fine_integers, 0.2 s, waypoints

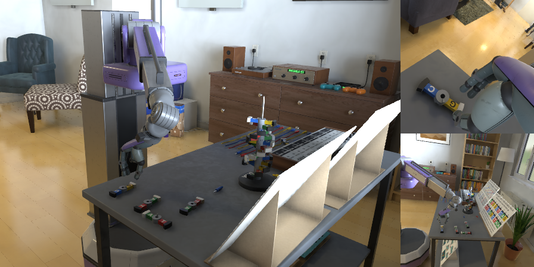R 450 -425 53, 2 -10 -99, -100 -10 -1, 29, tips 15 25 122, 24 70 123, 6 70 123, -8 31 79, -18 32 70. Base. Camera 1260 -1090 525, -60 74 -31, 77 63 3
44974,-42503,5270,22762,-20678,1217,2931,1458,2531,12232,2377,6961,12284,595,6961,12317,-830,3119,7858,-1784,3212,7018,0,0,0

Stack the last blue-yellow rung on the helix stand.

44399,-43383,4521,22131,-21172,1174,2989,1464,2539,12233,2377,6943,12281,597,6956,12319,-829,3109,7819,-1774,3230,7073,-9,-6,-1
